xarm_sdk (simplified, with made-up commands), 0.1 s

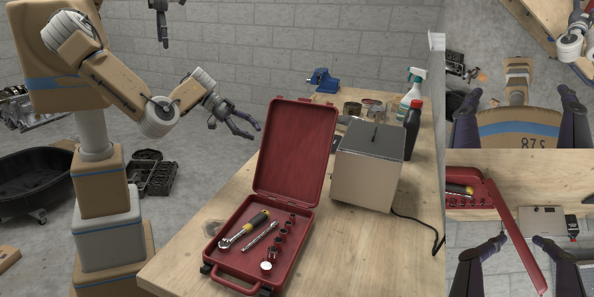R 511 -311 195, 68 -53 -50, 65 76 8, 43, tips 0 -30 146, 0 30 146. L 282 -34 445, 0 0 -100, 0 -100 0, 126, tips 0 75 146, 0 -74 147. Camera 149 -1197 609, 25 86 -44, 96 -29 -1
right.set_servo_cartesian([511.3, -311.3, 195.1, 170.7, 59.4, 131.3])
right.set_gripper_position(292)
right.move_thumb(0.0, -30.4, 146.2)
right.move_index(0.0, 29.5, 146.4)
left.set_servo_cartesian([282.0, -33.9, 445.2, -179.9, 0.1, 0.0])
left.set_gripper_position(850)
left.move_thumb(0.0, 74.6, 146.0)
left.move_index(0.0, -74.1, 146.5)

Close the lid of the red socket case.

right.set_servo_cartesian([527.9, -329.5, 195.1, 169.7, 60.2, 130.1])
right.set_gripper_position(295)
right.move_thumb(0.0, -30.7, 146.3)
right.move_index(0.0, 29.9, 146.4)
left.set_servo_cartesian([282.3, -34.3, 445.1, -179.9, 0.1, 0.0])
